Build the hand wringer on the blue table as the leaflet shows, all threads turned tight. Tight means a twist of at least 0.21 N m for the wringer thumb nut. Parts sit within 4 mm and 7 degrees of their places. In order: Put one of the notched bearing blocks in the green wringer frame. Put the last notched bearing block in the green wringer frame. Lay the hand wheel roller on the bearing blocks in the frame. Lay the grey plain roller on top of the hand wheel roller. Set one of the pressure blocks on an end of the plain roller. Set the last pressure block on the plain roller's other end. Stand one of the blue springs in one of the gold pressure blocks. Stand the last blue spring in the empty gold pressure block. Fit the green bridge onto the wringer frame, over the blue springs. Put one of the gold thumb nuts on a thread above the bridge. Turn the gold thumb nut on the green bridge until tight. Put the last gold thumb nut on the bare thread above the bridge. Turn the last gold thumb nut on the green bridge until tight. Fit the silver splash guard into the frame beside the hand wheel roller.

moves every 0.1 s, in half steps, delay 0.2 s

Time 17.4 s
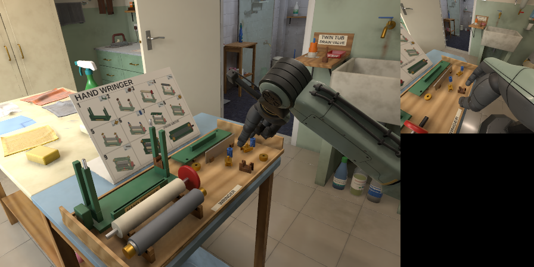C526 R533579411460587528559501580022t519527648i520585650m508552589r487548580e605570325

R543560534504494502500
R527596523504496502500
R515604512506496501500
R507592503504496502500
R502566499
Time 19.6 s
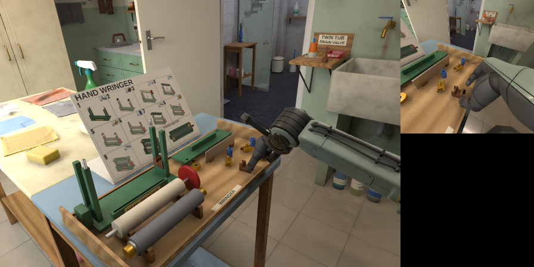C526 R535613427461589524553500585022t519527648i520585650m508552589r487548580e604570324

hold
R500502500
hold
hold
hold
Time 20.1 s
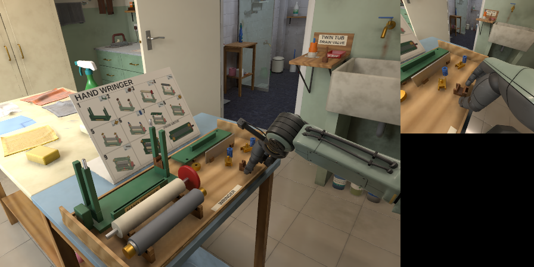C526 R535616427461589524553500585022t519527648i520585650m508552589r487548580e604570324

Rt500503500i500495500
Rt500507500i501492500
Rt500509500i501489500
Rt500510500i501494500
Rt500503500i501495500
Ri501496499
Rt501505498i502489497m500500498r500500498
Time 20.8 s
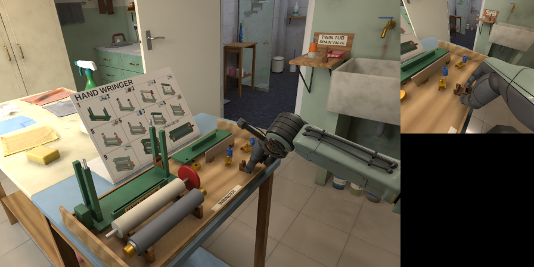C526 R534616427461589524553500585009t519536649i521576651m508552589r487548580e604570324

Rt502513496i502484495m500500496r500500496
R499492498t502516495i502484494
R499478498t502517495i502484495m500500496r500500496
R482462490500502500500m500500496r500500497
R455446479m500500496r500500497
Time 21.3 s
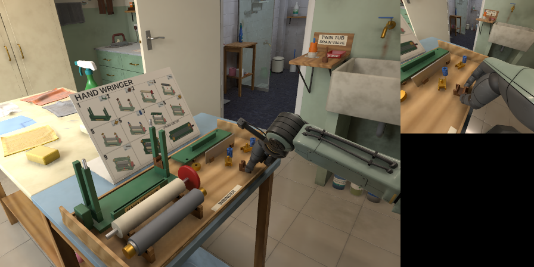C526 R534614427461589524553500585007t519536648i521572650m508553585r487548576e604570324

R431438466500502500500m500500496r500501497
R410438456
R396440450499502498500m500500496r500501497
R394442450497504499500
R392442448498504501500m500501497r500501497
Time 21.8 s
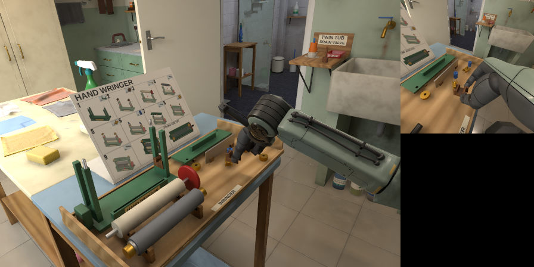C526 R518599419462589526555499584007t519536648i521573650m509553580r487549571e594570332

R392442448
R392442448498502501500
R394444447r500501499
R394444447499502498500
R395442449500504500500
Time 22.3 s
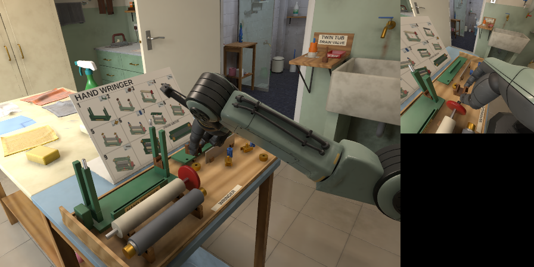C526 R488583404463589527558500582008t519536648i521573650m509554576r487551568e569564337

R395444449498504501500
R395446449
R394446447498502501500
R394450447
R398458449500502500500
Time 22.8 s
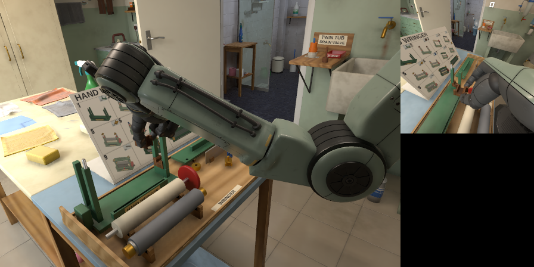C526 R459568390464589528561500580008t519536648i521573650m509554576r487551567e540550336

R406468454500504500500
R420484461
R447510473499502503500
R471536485
R488552496498500501500
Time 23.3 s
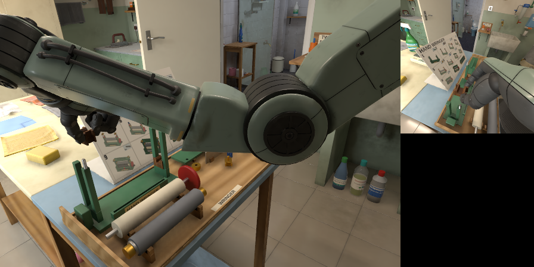C526 R434560377466589530563499577008t519536648i521573650m509554576r487551567e520531331

R498552501
R501536502
R502520499
R502508499
R500504500
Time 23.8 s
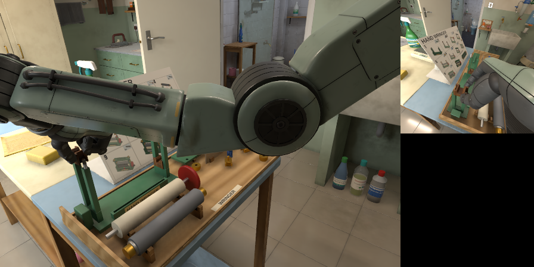C526 R431571376465589529564500577008t519536648i521573650m509554576r487551567e520531331

hold
hold
hold
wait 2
R502486499501500502500
R502468499500500504500
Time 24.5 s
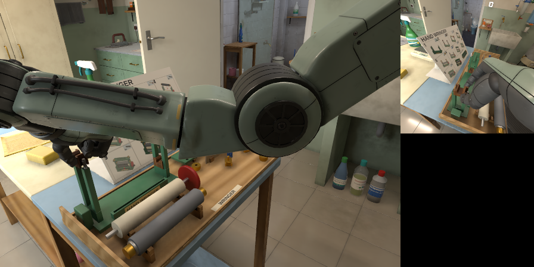C526 R431572376465589529564500577008t519536648i521573650m509554576r487551567e520531331

R503444501502502506500
R508432502503502508500
R530448509503500508500
R555478519504502509500
R578510528505502511500
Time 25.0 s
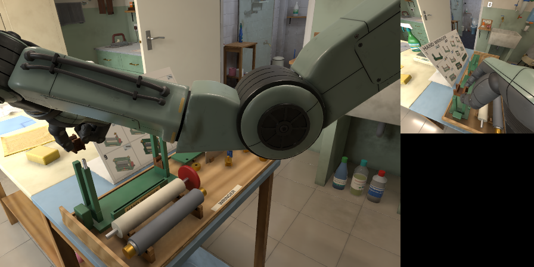C526 R434559377460586531564503577008t519536648i521573650m509554576r487551567e523534331

R591534534505502511500
R600550537505502508500
R606558539505502508500
R609560539
R610562541501502502500
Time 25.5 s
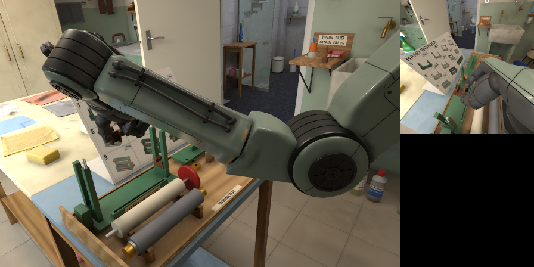C526 R456566385453581534565506576008t519536648i521573650m509554576r487551567e548555333

R607560540
R607560540500502496500t503516496
R604560540497502492500
R604562540496504491500
R598566537497504488500
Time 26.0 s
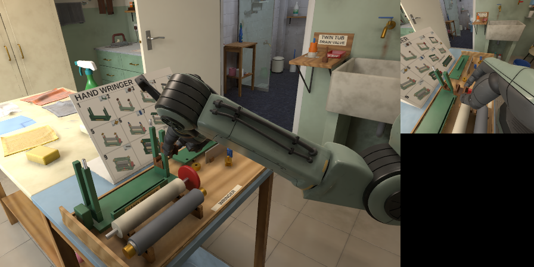C526 R489584398453582534565506575008t520536648i521573650m509554576r487551567e577567334

R586574533497502488500
R560580523497502488500
R528582510498502489500
R506568501497502492500
R500544500
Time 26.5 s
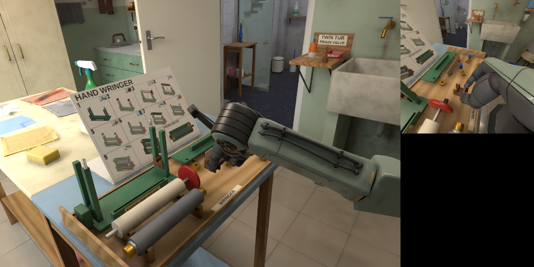C526 R509603405462587532567502574008t520536648i521573650m509554576r487551567e592569331

R498522501499500498500
R500510500
R500504500
hold
hold
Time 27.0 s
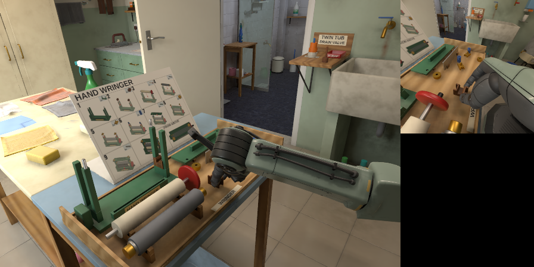C526 R509612405465588531567501574008t520536648i521573650m509554576r487551567e591569332

hold
hold
R501506497
R501512497502500499500
R499516498
R499514498
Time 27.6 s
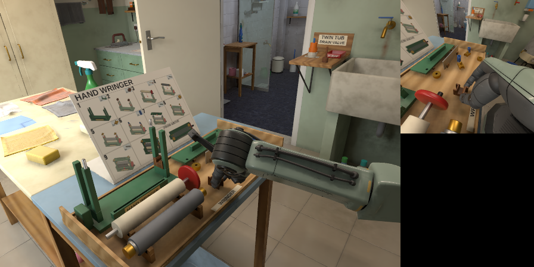C526 R509614405465588531567501574008t520536648i521573650m509554576r487551567e592569331

hold
R500502500
R500500500
hold
Rt501512497i502488496
Rt501504499i501496499
Rt500499500i500501500
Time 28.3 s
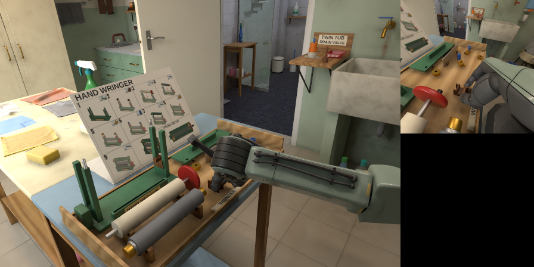C526 R509616405465588531567500574008t520536648i521573650m509554576r487551567e592569331

hold
Rt500499500i500501500
hold
Rt500497500i499502500
Rt500493500i498508499m500499503r500499503
Rt500492500i499510499m500497505r500497507
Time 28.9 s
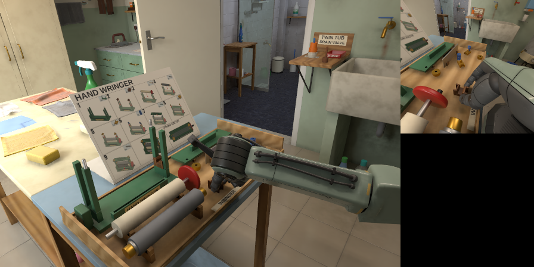C526 R509616405465588531567500574011t520534649i521575651m509554576r487551567e592569331

Rt500495500m499499508r500497508
Rt500499500i500503500m499500507r500498507
Rm500501507r500500505
Rm500500503r500500504
R500492500m500500503
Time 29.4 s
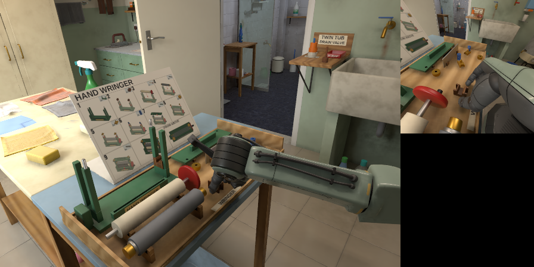C526 R509616405465588531567500574023t520527649i520585650m508552585r487548577e592569331

R502484499501500502500m500500502r500500501
R511476491
R521470481504498502500
R533462469505498504500
R542460461506498506500
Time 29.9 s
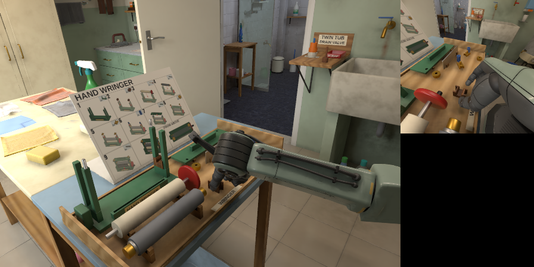C526 R510611403464588532567500574022t520527649i520585650m508552589r487548579e595570330

R535470470
R520484482502500503500
R509494492
R502498496
R502498499
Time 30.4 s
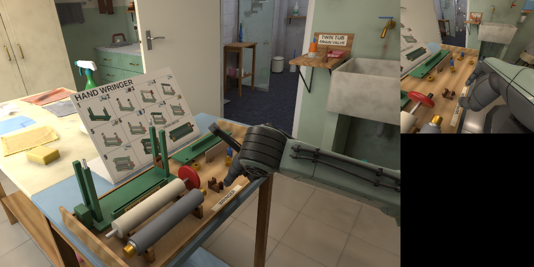C526 R518604396460585535566500575022t520527649i520585650m508552589r487548579e605570327

hold
R500500500
hold
hold
hold
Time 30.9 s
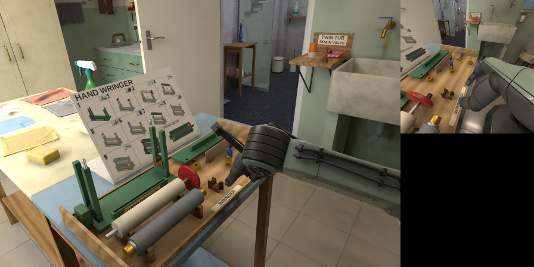C526 R519603396460585535566500575022t520527649i520585650m508552589r487548579e605570327

hold
R494506506
R486514511
R472526523
R464534533500502500500
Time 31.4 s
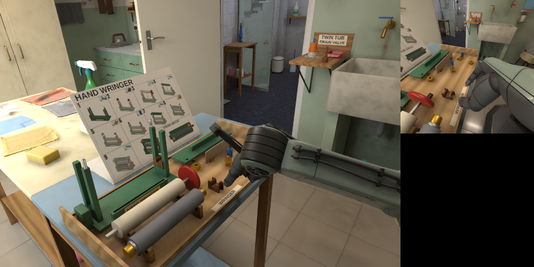C526 R517605397460585535566500575022t520527649i520585650m508552589r487548579e604570327

R466536532
R471534526
R483528514
R495520503
R502512499
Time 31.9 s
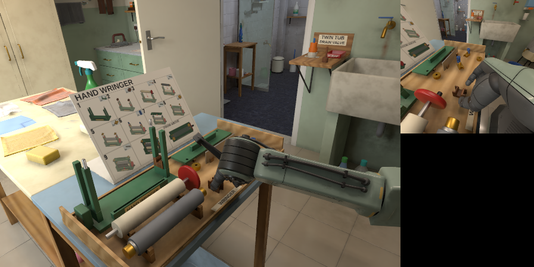C526 R509614404461585535567500574022t520527649i520585650m508552589r487548579e595570330

R502506499
hold
hold
hold
Rt500503500i500498500
Rt500507500i500494500
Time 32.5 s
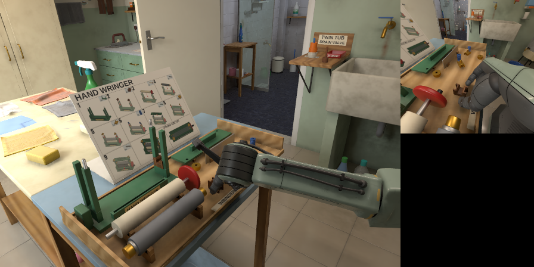C526 R509616404461585535567500574022t520527649i520585650m508552589r487548579e595570330

Rt500510500i501491500
Rt500511500i501489500
Rt500502500i500498500
Rt501506498i501494498m500500498r500501498
Rt501512496i502488496m500500496r500500496
Rt501515495i502486495
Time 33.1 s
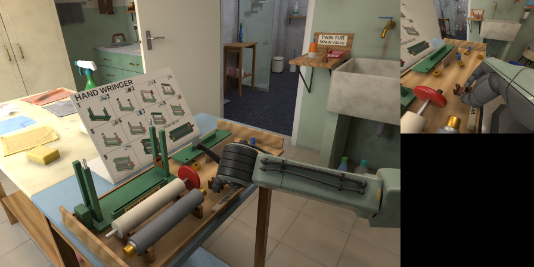C526 R509616404461585535567500574009t520536649i521577650m508552589r487548579e595570330

R500492500i502486496m500500496r500500497
R500480500m500500496r500500497
R497458499m500500496r500500497
R492430498m500500496r500501497
R480410494m500500496r500501497
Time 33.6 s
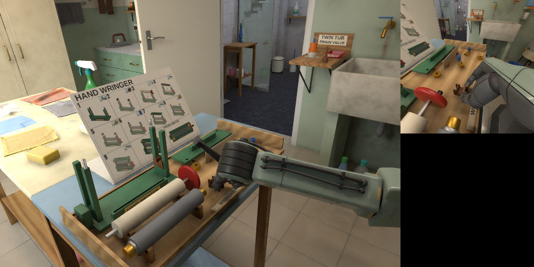C526 R509613404461585535567500574006t520539648i521575649m508552583r487548574e595570330

R461400487
R439398480500498500500m500501497r500501497
R423406474
R413420468
R404430467m500501499r500501498
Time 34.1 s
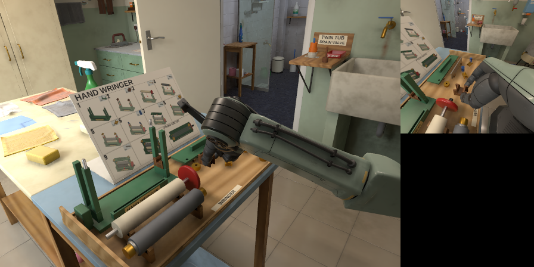C526 R499587400460585535566500575006t519539648i521575649m508553577r487550569e580567334

R399438465500498500500
R395444463
R394450461
R393454460
R391458461
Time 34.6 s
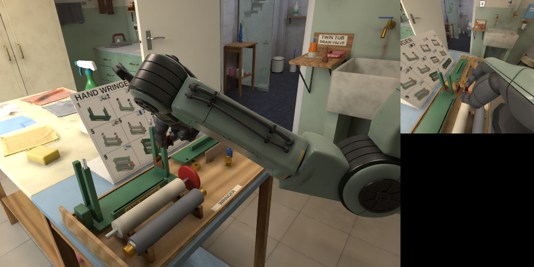C526 R471569391460585535566500575007t519539648i521575649m508554576r487551567e551557334

R390462462
R394470461499496503500
R403480465
R422500472
R450526482
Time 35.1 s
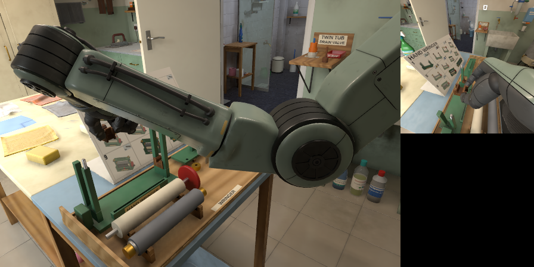C526 R441559380460585535565500576007t519539648i521575649m508554576r487551567e527538330

R476546492
R492556498498498501500
R500550500
R501532502500498500500
R501514502
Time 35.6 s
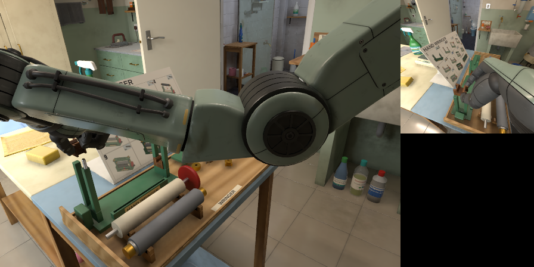C526 R431569376460585534565500576007t519539648i521575649m508554576r487551567e523534329

R501508502t502513497r500501500
R500504500
hold
hold
hold
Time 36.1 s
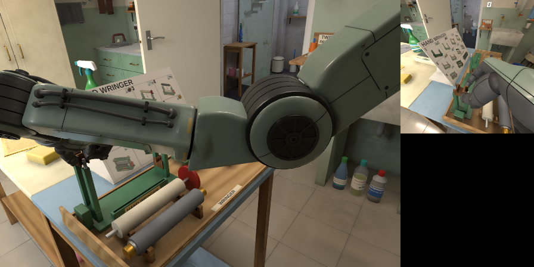C526 R431572376459585534564500577007t520538648i521575649m508554576r487552567e523534329

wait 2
R500502500499504503500
R500506500502506506500
R500508500502506506500
R502508499
R502508499
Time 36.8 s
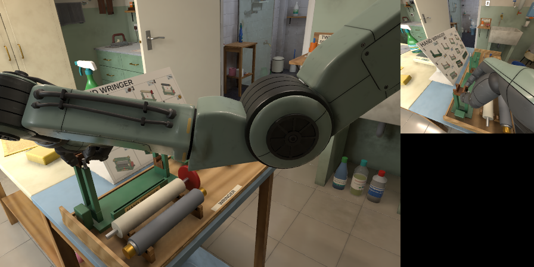C526 R431573376458583536567501575007t520538648i521575649m508554576r487552567e523534329

R500508500
R500504500
hold
hold
R500514500
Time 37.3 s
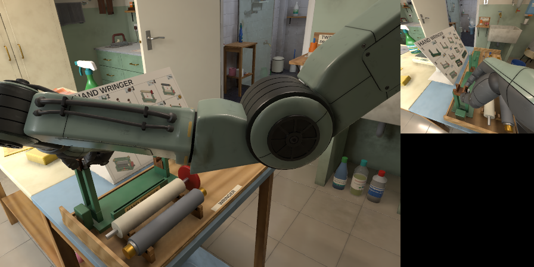C526 R431575376458583536567502574007t520538648i521575649m508554576r487552567e523535329

R500532500
R500550500
R500564500
R500570500
R500568500
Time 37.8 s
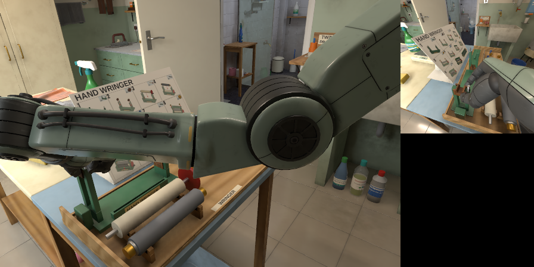C526 R431583376458583536567502574007t520538648i521575649m508554576r487552567e523534329

R500566500
R500562500
R502544499
R502524499
R500510500
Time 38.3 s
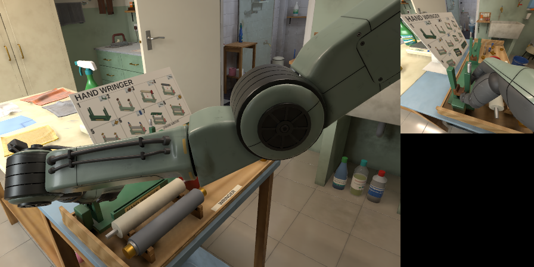C526 R431602376458583537567502574007t520538648i521575649m508554576r487552567e519529329

R500506500
R500506500
hold
R498502501500500500500
hold
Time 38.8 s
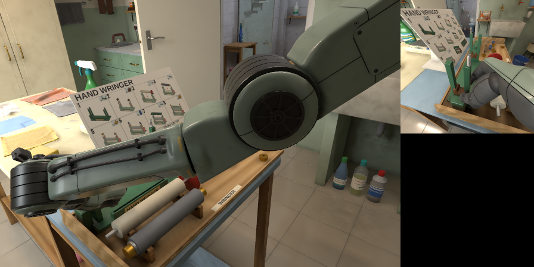C526 R431603376457583536567502574007t521539648i521575650m508554576r487552567e518528329

R500502500
hold
R500500500
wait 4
Rt500507498i501493498
Rt500501500i500500501
Rt500499500i500501500
hold
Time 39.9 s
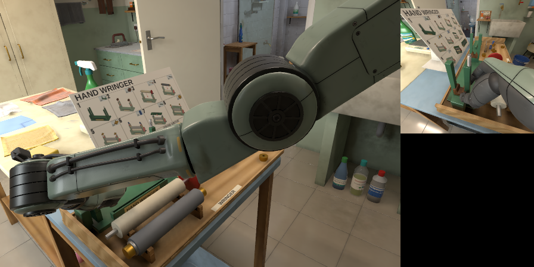C526 R431603376457583536567502574007t521538648i521576650m508554576r487552567e518528329

Rt500499500i500500499
Rt500498500i500501500
Rt500495500i499504500
Rt500494500i499504500
Ri500502500
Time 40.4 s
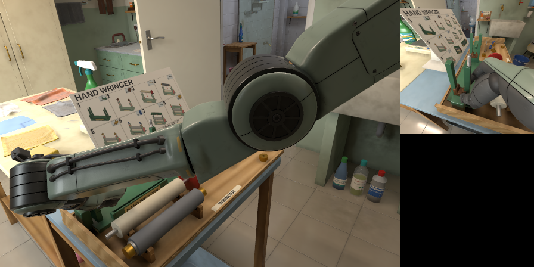C526 R431603376457583536567502574011t521536648i521578650m508554576r487552567e518528329

Rt499496500
R500498500i500499500
R502492499
R503484498m500499504r500498504
R502478499i500501500m500498508r500498506
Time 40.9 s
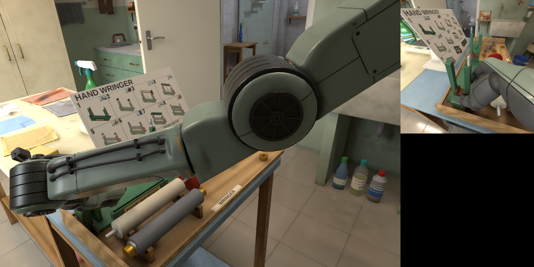C526 R431603376457583536567502574018t521530648i520581650m508554576r487552567e519529329

R500480500t499500500m500498509r500499506
Ri500501500m500500506r500499507
Rm499502504r500499506
Rm499500503r500498505
Rm500500503r500499503
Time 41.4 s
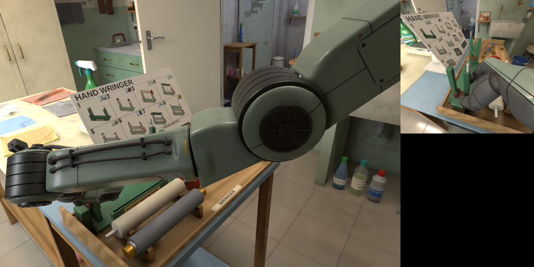C526 R431599376458583536567502574018t520530648i520582650m508552585r487550576e521531329

Rt500499501i500502501
Rt500490502i500513502m499501512
Rt499475502i504526502m498516540
Rt500468500i508534499m498549556
Rt500469498i506526498m500563547
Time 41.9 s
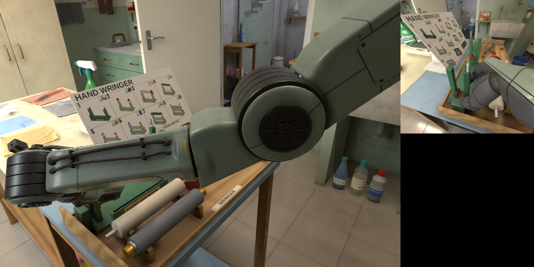C526 R431599376457583536567502574036t519520650i521596652m507553604r487548580e521531329

Rt501479497i507516498m502554522
Ri504508498m502530503
Rm501514499
hold
R504496500499496498500t500503501i500498500m500496500
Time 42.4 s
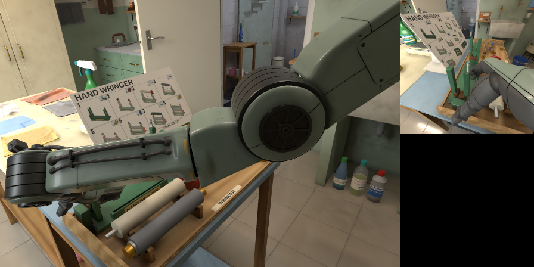C526 R431599376457583536567502574115t520487648i530622650m508623650r487548580e521531329

R512490500498490497500t500507501i500495500m500490500
R522490500497484495500t500510501i500492499m500488500
R528494499494480494500t500511500i501495498m500489500
R531498499493476493500t499510500m500490500
R531498499495474492500t499510500i500497499m500490500
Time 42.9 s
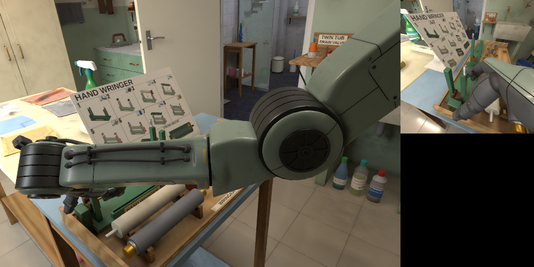C526 R435597375457586529559502581095t520497649i530611651m508613650r487548580e530542330

R532500498495472492500t500511500i500494500m500489500
R539500498492466491500t500511500i500491500m500489500
R545500499490460488500t500511500i500489500m500494500
R547498498490456488500t500509500i500489500m500495500
R549498502490450485500t500503500i500495500m500496500
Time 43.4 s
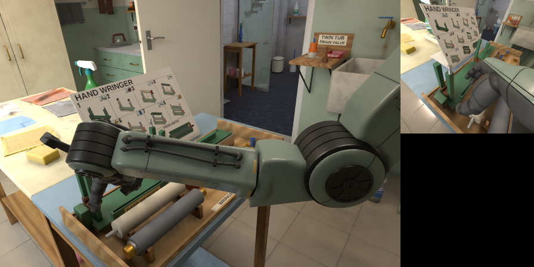C526 R446597374460591509531505595067t519514649i531602650m508597650r487548580e548555332

R549500506491446482500t500502500i500495500
R544502509491444479500t500502500i500498500
R539502513493442478500t501513498i499492499m500494498r500500497
R533500517496442479500t500501500i500499500m501500500r500501500
R526500521498440478500r500500501
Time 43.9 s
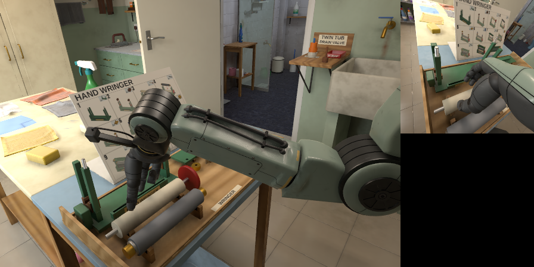C526 R459597375478596484482512598052t520521648i530593650m508592650r487548579e562562337

R521500525501440476500m500503501
R517500527502440477500
R515502526502442477500
R512502523502454482500
R510500515502472489500
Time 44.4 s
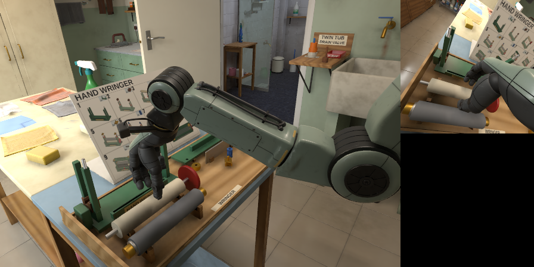C526 R466597382511598481435522573054t519519649i531593650m508593650r487548580e560560344

R506500506501484494500
R501498502501492497500
R501500502
hold
R500500500
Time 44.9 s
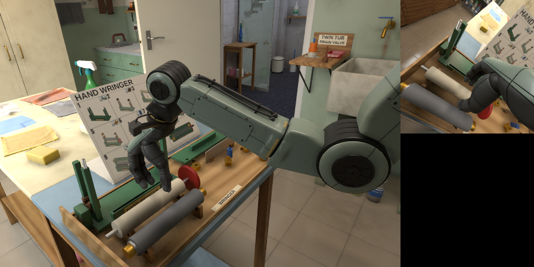C526 R468597384519597484426525562054t519519649i531593650m508593650r487548580e558559346

hold
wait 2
R500512500
R500528500
R500544500
R500552500
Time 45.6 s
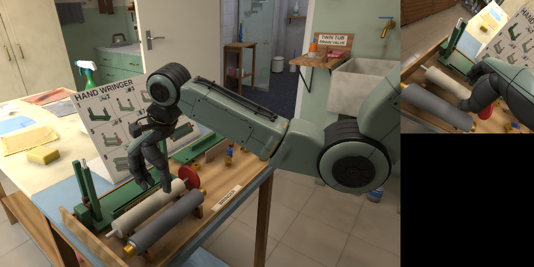C526 R468600384519597484426525562054t519519649i531593650m508593650r487548580e559559346

R500542500
R500528500
R502516499
hold
R500502500
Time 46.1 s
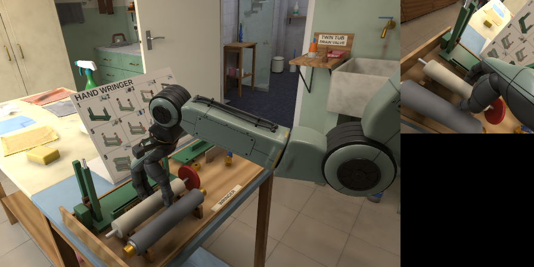C526 R468610384519597484426525562054t519519649i531593650m508593650r487548580e561560345

hold
hold
hold
Rt500505500i500496500m500496500
Rt500508500i500493500m500493500
Rt500511500i500490500m500490500
